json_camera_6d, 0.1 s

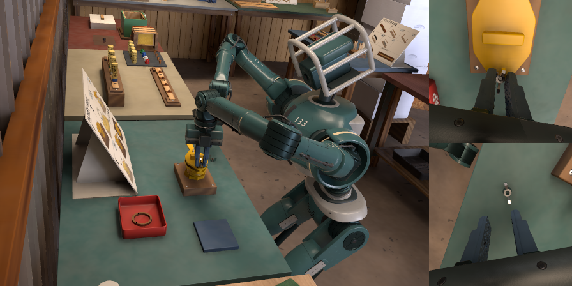R -8 -2 1572, -12 88 46, -58 32 -75, 28. L -43 59 1352, -12 88 46, 99 6 14, 13. Base. Camera 787, 12 -88 -46
{"right": {"position": [-0.008, -0.002, 1.572], "rotation": [0.804, 0.356, -0.477, -0.584, 0.315, -0.748], "gripper": 0.028}, "left": {"position": [-0.043, 0.059, 1.352], "rotation": [-0.100, -0.472, 0.876, 0.988, 0.056, 0.143], "gripper": 0.013}, "base": [0.000, 0.000, 0.000]}

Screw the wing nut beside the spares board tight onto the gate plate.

{"right": {"position": [-0.008, -0.002, 1.572], "rotation": [0.804, 0.356, -0.477, -0.584, 0.316, -0.748], "gripper": 0.028}, "left": {"position": [-0.043, 0.061, 1.353], "rotation": [-0.099, -0.470, 0.877, 0.989, 0.052, 0.139], "gripper": 0.000}, "base": [0.000, 0.000, 0.000]}
